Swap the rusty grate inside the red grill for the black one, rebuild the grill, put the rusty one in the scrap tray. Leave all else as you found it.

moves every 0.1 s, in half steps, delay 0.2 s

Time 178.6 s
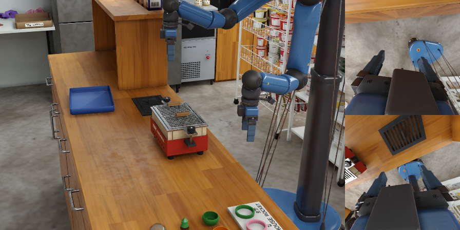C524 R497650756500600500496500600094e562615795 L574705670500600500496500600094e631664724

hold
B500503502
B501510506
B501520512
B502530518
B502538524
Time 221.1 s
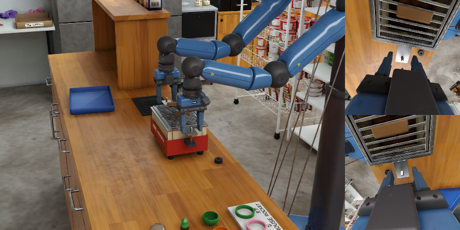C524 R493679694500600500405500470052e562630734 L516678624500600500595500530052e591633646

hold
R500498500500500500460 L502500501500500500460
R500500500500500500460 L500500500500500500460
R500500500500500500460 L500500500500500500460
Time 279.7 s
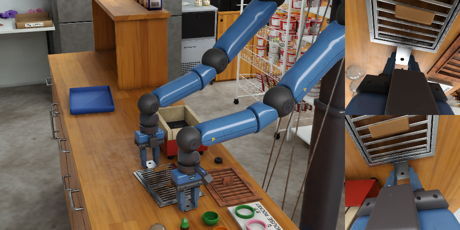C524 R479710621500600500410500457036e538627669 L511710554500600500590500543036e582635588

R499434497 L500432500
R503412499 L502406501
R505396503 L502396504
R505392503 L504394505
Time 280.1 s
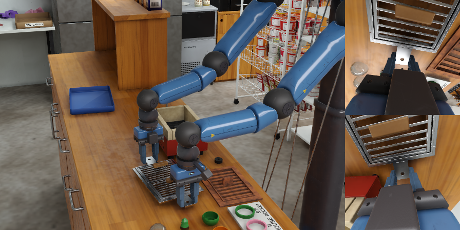C524 R478703621500600500410501457036e540631670 L510703554500600500590500543036e583637589

R503396499 L503398502
R501404498 L500406500
R500424500 L500426500
R500446500 L499448502
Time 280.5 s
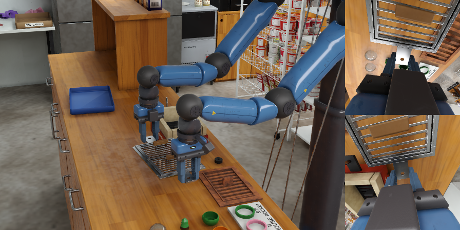C524 R479682621500600500410500457036e541632671 L511682554500600500590500543036e582636589

R502470501 L501470503
hold
hold
L503492502
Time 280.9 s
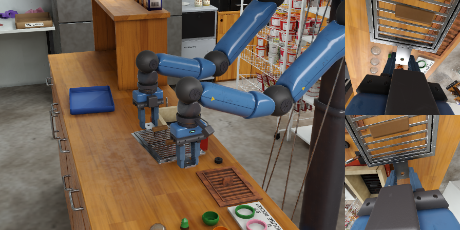C524 R478671621500600500410500457036e540630670 L510671554500600500590500543036e580634588

B499499500
B496496498
R503492502 B489490494
B481482490
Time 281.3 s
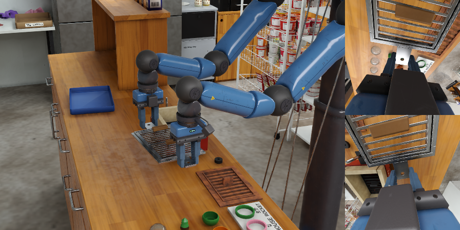C524 R478671621500600500410500457036e540630670 L510671554500600500590500543036e580634588

B473475487
B467470485
B463466483
B461464481
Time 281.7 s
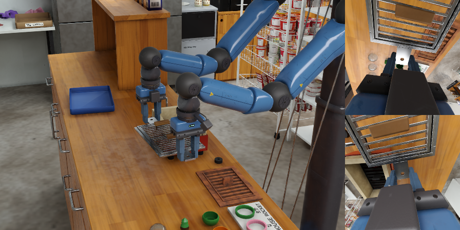C524 R481672636500600501408501460036e543629682 L511672569500600501592500540036e582634599

B461465481
B463466482
B466468483
B470472485
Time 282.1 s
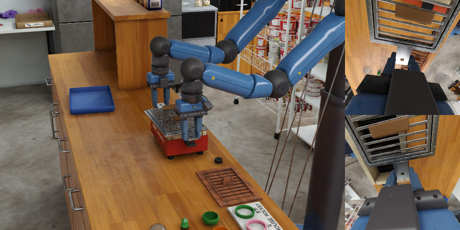C524 R489671669500600500406500465036e553630708 L515671599500600500594500534036e586634623

B475478488
B482484491
B489490494
hold
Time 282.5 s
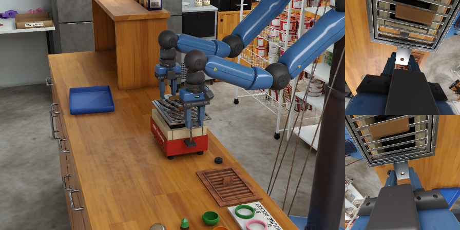C524 R495671691500600500405500469036e562630729 L518671621500600500595500530036e591634643

hold
hold
hold
hold
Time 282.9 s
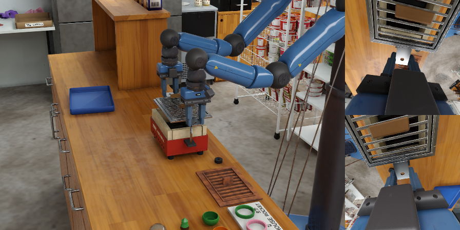C524 R496671693500600500405500470036e564630733 L519671623500600500595500530036e592634647

hold
hold
hold
hold
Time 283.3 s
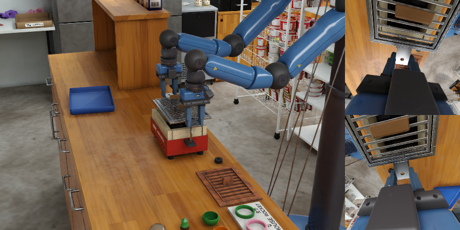C524 R496671693500600500405500470036e563629733 L518671623500600500595500530036e592634646

hold
R493494503 L493494503
R486494508 L488492509
R489496510 L489494510
